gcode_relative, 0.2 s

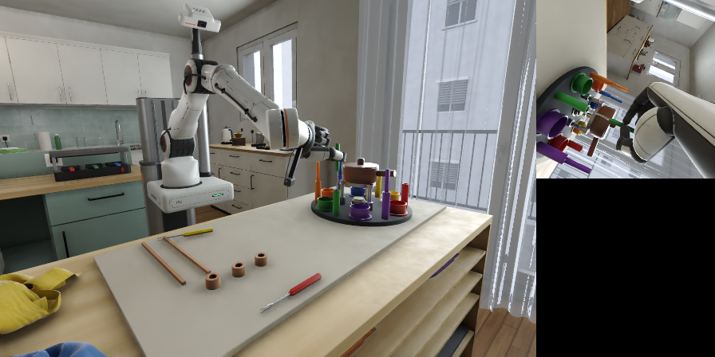R 651 304 207, 23 93 -28, -97 24 -1, 0, tips 24 52 155, 26 77 157, 9 62 95, -14 59 84, -30 58 76. Base. Camera 1200 -330 315, -81 55 -20, 57 82 -3

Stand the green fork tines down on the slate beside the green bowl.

G91 G1 X-0.8 Y-0.5 Z-9.0
